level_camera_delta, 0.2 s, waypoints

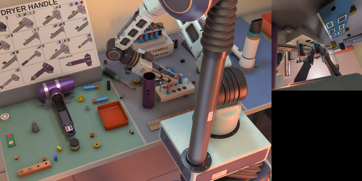R 150 1061 1210, 83 56 4, -6 1 100, 23. Base. Camera 1125, 0 68 73, 100 0 0

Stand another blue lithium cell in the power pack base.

R501482501501500500501 B500500500
